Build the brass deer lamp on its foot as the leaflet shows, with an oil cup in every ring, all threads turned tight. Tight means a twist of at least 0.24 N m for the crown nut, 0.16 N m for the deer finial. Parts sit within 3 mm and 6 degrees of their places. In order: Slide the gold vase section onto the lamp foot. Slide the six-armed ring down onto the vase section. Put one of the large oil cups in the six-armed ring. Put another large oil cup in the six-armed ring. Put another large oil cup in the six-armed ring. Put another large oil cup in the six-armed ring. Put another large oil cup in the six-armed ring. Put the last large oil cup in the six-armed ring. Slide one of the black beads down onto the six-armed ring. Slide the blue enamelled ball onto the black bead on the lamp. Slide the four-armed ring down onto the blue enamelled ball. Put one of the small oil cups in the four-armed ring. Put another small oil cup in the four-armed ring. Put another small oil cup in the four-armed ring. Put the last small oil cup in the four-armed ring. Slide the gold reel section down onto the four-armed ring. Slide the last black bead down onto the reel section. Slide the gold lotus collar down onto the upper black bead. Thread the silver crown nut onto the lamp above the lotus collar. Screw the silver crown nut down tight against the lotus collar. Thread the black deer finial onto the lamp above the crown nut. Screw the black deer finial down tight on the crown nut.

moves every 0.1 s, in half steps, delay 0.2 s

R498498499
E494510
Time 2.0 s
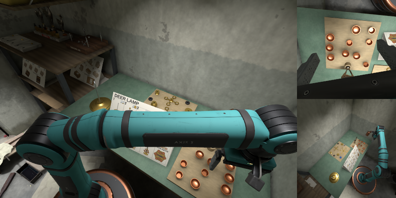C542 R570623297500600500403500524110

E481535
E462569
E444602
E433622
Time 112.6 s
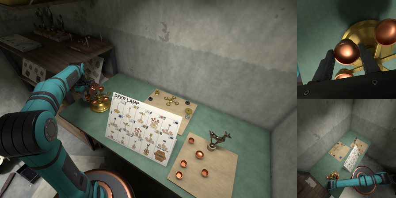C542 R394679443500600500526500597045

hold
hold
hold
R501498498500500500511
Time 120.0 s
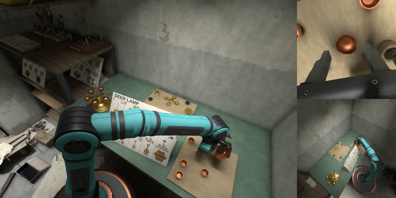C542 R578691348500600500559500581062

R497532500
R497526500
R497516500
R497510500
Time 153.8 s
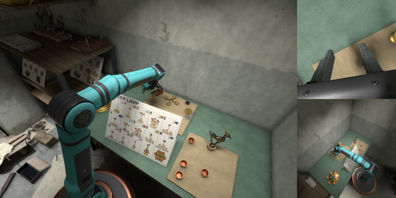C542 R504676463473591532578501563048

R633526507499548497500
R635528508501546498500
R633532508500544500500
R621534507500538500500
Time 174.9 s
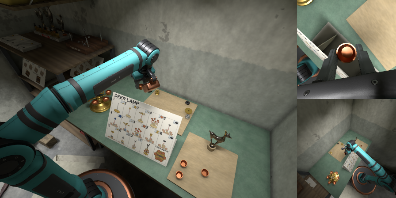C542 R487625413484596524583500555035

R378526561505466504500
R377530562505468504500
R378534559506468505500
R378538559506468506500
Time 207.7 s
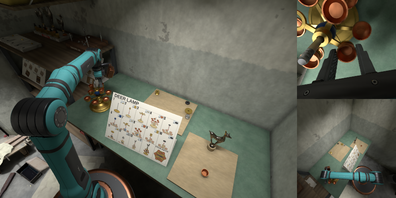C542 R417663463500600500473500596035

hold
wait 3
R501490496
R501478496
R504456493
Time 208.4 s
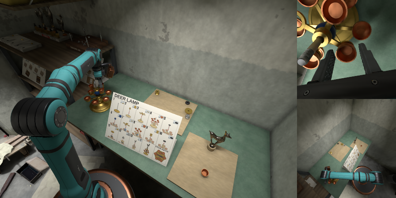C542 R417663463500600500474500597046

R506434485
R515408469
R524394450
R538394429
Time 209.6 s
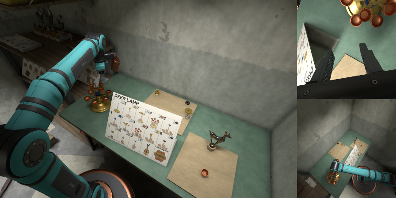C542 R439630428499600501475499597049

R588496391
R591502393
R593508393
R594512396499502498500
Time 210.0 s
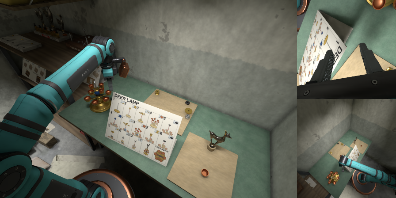C542 R452629412499600500476499597049

R595516398
R598518403
R599520405
R601524405499502498500
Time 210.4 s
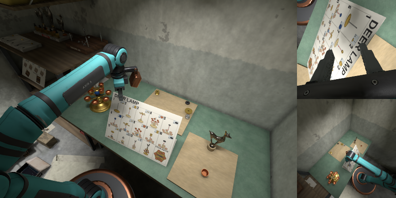C542 R468631394499600500477500597049

R602528407
R604530409
R607532412499502498500
R606534414
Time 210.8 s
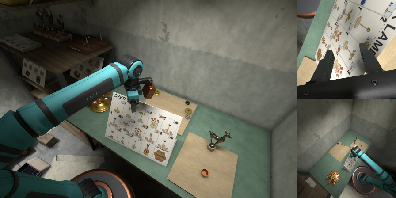C542 R486635378499600500478499597049

R607536416
R609538418
R610542420498502500500
R612544422
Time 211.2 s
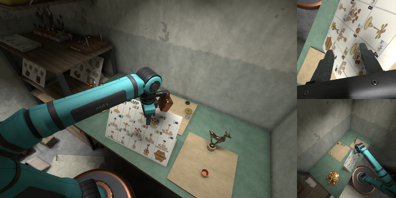C542 R506642361500600500478499598049

R612546426
R614548428498502498500
R613550432
R612554434
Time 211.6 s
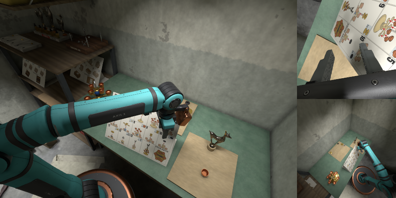C542 R526650348499600500479500598049

R613556437
R612560439
R612562443
R611566447500502498500
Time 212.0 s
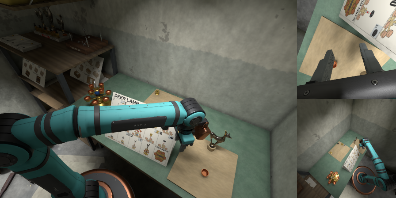C542 R545660338499600500480500598049

R610570449
R607578454
R602582459
R586584468
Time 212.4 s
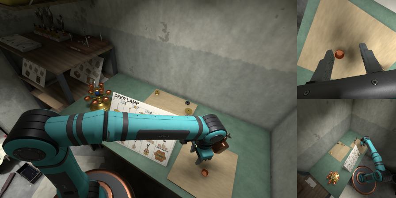C542 R564672329499600501481499598049

R568580476
R541568486
R524552492
R507528495
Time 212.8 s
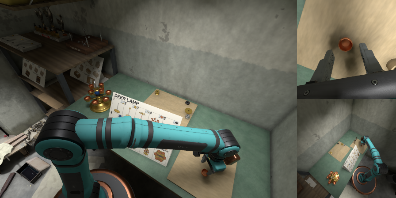C542 R577686324499600500481499598049

R502512498
hold
hold
hold
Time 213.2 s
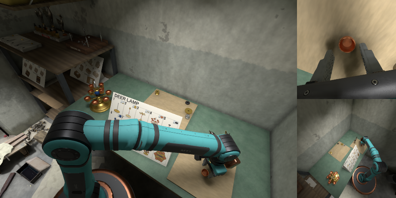C542 R579690324500600500481500598049

hold
hold
R496496499
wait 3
R498504500
R496514499
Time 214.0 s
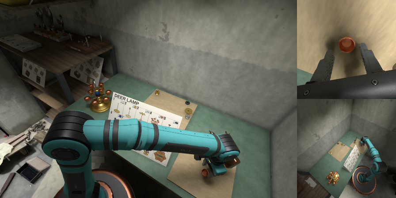C542 R578690324500600500481500598049

R496526499
R496532499
R496532499
R496526499
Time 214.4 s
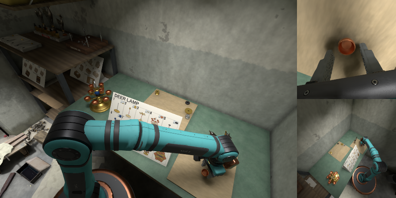C542 R578694324500600500481500598049

R498516498
R498510498
hold
hold
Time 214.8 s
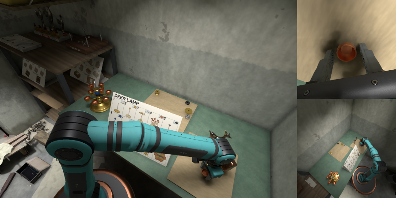C542 R578698324500600500481500598049

hold
R498498500500502500475
hold
hold
hold
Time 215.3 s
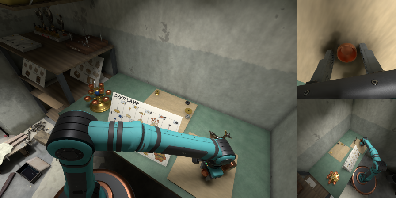C542 R578698324500600500481500598037

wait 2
R496490499
R494480499
R486462501
R473444503
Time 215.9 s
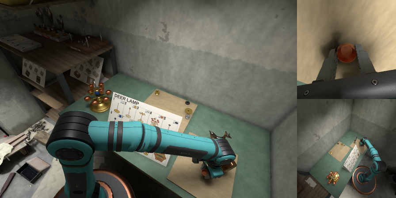C542 R578697324500600500482500598035

R448426509
R422416514
R400416522
R389424526
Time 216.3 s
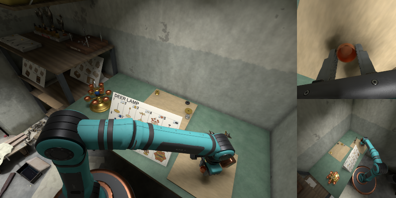C542 R571687325500600500482500598035

R386432532
R384438535
R381444539
R378448542
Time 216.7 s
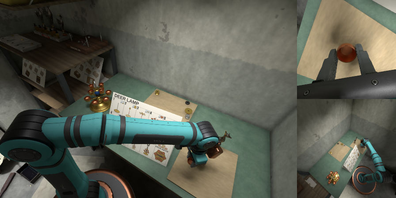C542 R554676330500600500482500598035

R378450544
R379452547
R381456551
R380458555
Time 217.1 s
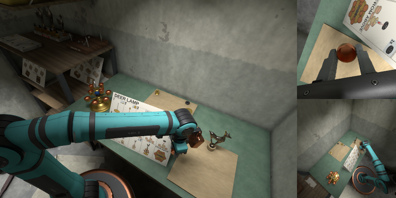C542 R530666339500600500482500598035

R380462557
R381462559
R383464562
R382466564
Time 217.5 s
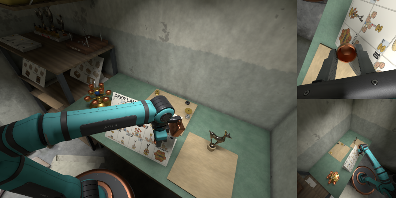C542 R510659348501600500482500598035

R384468566
R386470568
R387472571
R387474573
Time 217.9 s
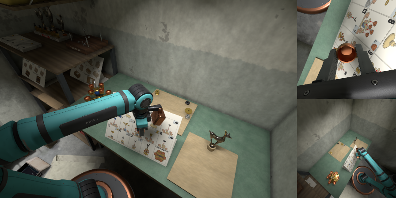C542 R490654360501600499482501598035

R388474577
R390476579
R393478582
R393480584
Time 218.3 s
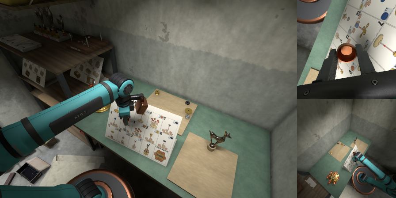C542 R470649373501600499482501598035

R394482586
R394484588
R398488591
R399490593
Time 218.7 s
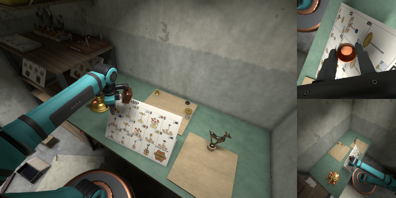C542 R452646388501600500482500598035

R401492596
R401494597
R404498598
R406502601
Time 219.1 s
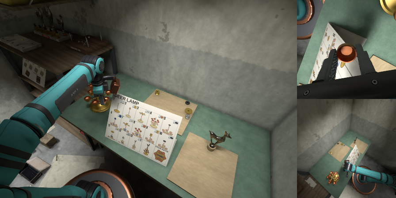C542 R437645402501600500482500598035

R410508603
R411514606
R415524606
R422534603
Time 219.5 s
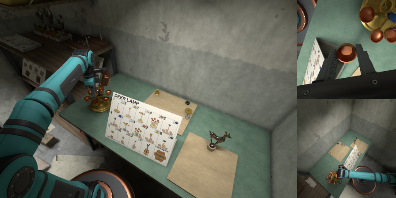C542 R419646422501600500482500598035

R434544591
R450552572
R469550547
R485542526
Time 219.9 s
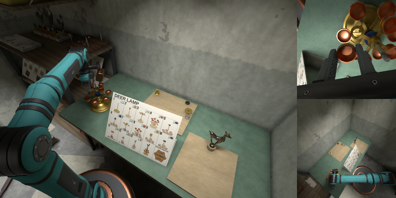C542 R407653438500600500482500598035

R494526509
hold
hold
hold
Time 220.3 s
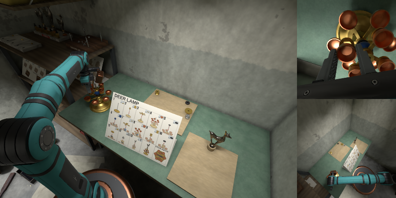C542 R405659441500600500482500598035

hold
hold
hold
R502498498
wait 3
R500502498
R500508498
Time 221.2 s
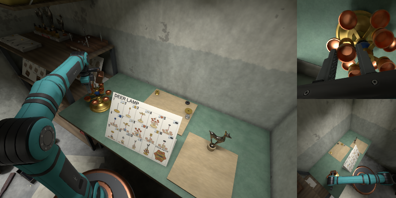C542 R405660441500600500482500598035

R500514498
R500516498
R500514498
R500508498
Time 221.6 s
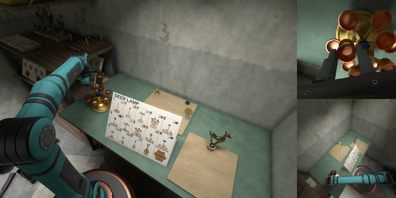C542 R405662441500600500482500598035

hold
hold
R500498498
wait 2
R500498498500500500511
hold
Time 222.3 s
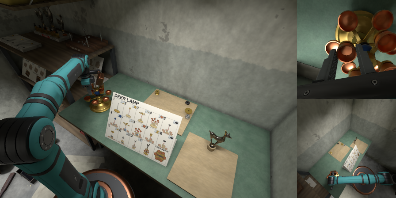C542 R405663441500600500482500598035

hold
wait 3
R500490498
R500480498
R500458498
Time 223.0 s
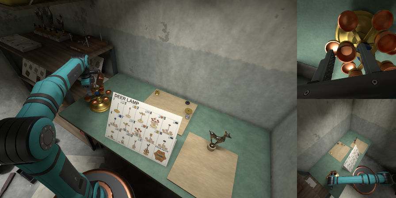C542 R405663441500600500482500598046

R502436498
R502406498500504500500
R510386502
R537388511500506500500
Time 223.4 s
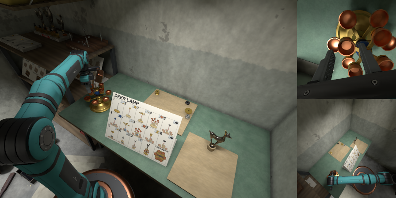C542 R405654442500600500482500598046

R569408524500506500503
R601442537500508500500
R619470544500508500500
R627490546498510500500
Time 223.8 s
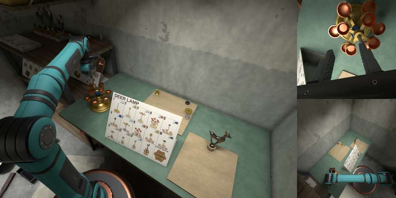C542 R414637445500600500486500599049

R629498547500510500500
R631500547500510500500
R632500547500508498500
R631500547500508498500
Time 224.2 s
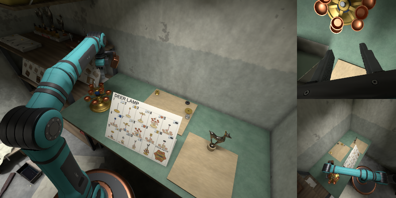C542 R433636453499600500491500600049

R631500546500510498503
R629500546500510498500
R630500546500510498500
R631502548500510498500
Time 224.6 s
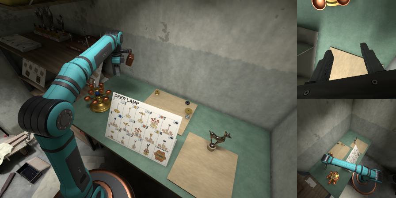C542 R459636462499600500497500600052

R629502548500510498500
R630506548500510498500
R627510548500510498500
R627518546500510500500
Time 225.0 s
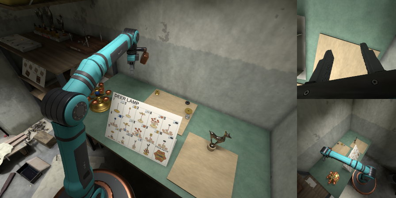C542 R481636471500600500503500600052

R624528545502510500500
R621540543502508500500
R613554541502508498500
R602570539500508498500
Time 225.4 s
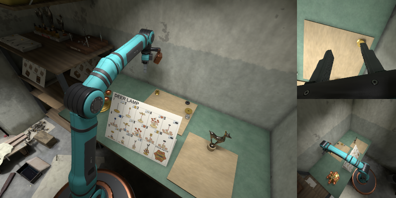C542 R504641479499600500509500600052

R590588533500508498500
R567604527500508498500
R550618516500508498500
R528626510500508498500
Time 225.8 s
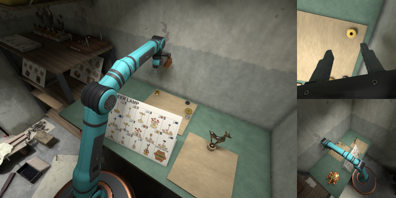C542 R521655485499600500513500599052

R513628504502506500500
R502618500502504500500
R498602498
R498576498500502498500
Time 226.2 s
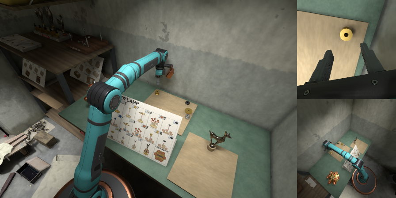C542 R525678487499600500517500598052

R498552498
R498526498
hold
hold
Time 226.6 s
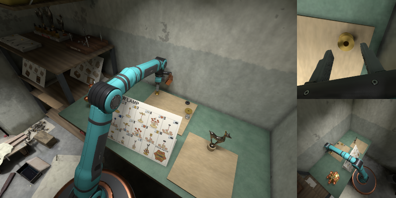C542 R524689487500600500518500598052

hold
hold
hold
R496496499
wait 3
R498506498
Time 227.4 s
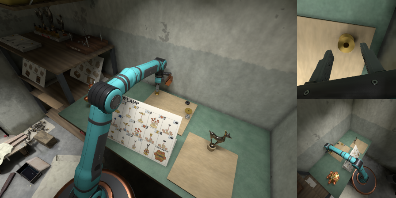C542 R524690487500600500518500598052

R496516499
R496532499
R496540499
R498538498
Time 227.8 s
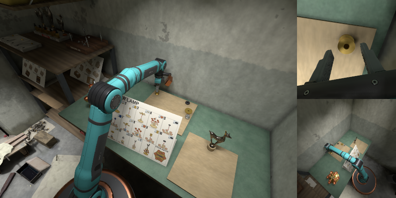C542 R524692487500600500518500598052

R498530498
R498520498
R498512498
hold
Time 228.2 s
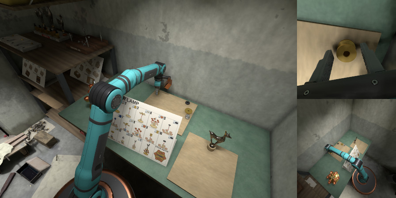C542 R524698487500600500518500598052

hold
hold
R498496498500500500472
hold
hold
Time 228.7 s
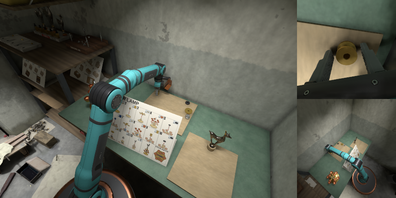C542 R524700487500600500518500598052

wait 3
R498490498
R496482499
R489464496
R476446492
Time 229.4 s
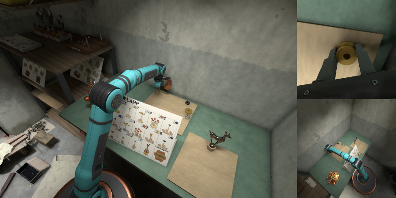C542 R524699487500600500518500598035

R452426484500496500500
R429414477500492500500
R409410472500490500500
R399412468500490500500
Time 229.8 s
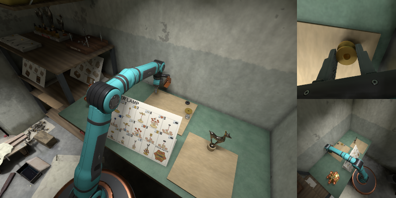C542 R520692486500600500518500598035

R394420467500488500500
R390426464500488502500
R387430465500486502500
R384432463500486502500
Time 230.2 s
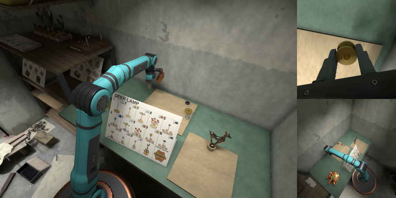C542 R502676480501600500511500599035

R383436463500486500500
R382438462500486500500
R383442462500486500500
R382442463500486502500
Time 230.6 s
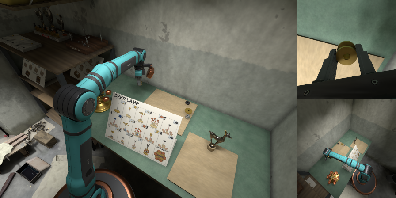C542 R482665474500600500502500600035

R380446463500486502500
R379446462500486502500
R378448462500486500500
R379450461500486500500
